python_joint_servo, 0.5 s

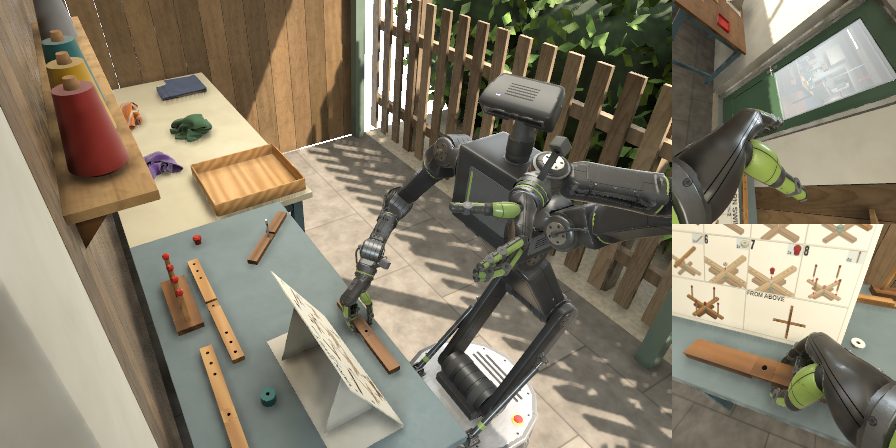R joints 14 32 -40 108 26 -49 57, 448 -69 16, 1 54 -84, 100 0 1, 24, tips 15 20 124, 15 75 126, 6 44 74, -10 40 66, -22 39 60. L joints 4 129 30 118 -112 63 1, 487 335 648, 97 -26 -2, -24 -91 33, 96, tips 15 12 123, 21 -106 124, 4 -106 125, -13 -107 122, -28 -104 102. Torso joints 456. Base. Camera 956 790 1151, -36 -71 -60, -88 47 -2
right.servo_j([0.239, 0.567, -0.690, 1.892, 0.456, -0.856, 0.992])
right.gripper.move(0.024)
right.move_thumb(0.015, 0.020, 0.124)
right.move_index(0.015, 0.075, 0.126)
right.move_middle(0.006, 0.044, 0.074)
right.move_ring(-0.010, 0.040, 0.066)
right.move_little(-0.022, 0.039, 0.060)
left.servo_j([0.078, 2.247, 0.523, 2.052, -1.960, 1.099, 0.010])
left.gripper.move(0.096)
left.move_thumb(0.015, 0.012, 0.123)
left.move_index(0.021, -0.106, 0.124)
left.move_middle(0.004, -0.106, 0.125)
left.move_ring(-0.013, -0.107, 0.122)
left.move_little(-0.028, -0.104, 0.102)
torso.move(0.456)
base.move(0.000, 0.000, 0.000)

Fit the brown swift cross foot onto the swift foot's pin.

right.gripper.move(0.003)
right.move_thumb(0.017, 0.045, 0.118)
right.move_index(0.018, 0.045, 0.118)
right.move_middle(0.006, 0.044, 0.072)
right.move_ring(-0.010, 0.041, 0.064)
right.move_little(-0.021, 0.039, 0.058)
